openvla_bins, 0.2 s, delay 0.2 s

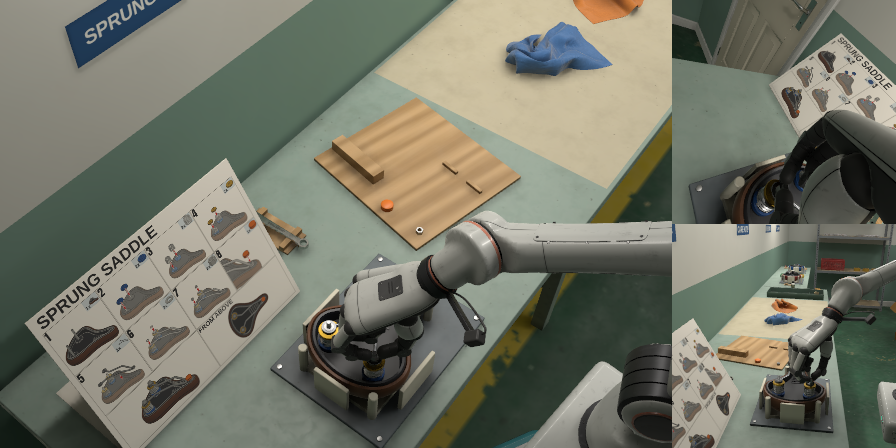R 61 212 1298, -3 64 77, -100 -1 -3, 0, tips 23 52 154, 27 81 156, 9 63 106, -13 58 95, -30 57 85. Base. Camera 1256, -1 -63 -77

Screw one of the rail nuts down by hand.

128 128 128 128 128 128 11 128 125 128 128 130 128 128 128 128 128 128 128 128 128 128 128 128 128
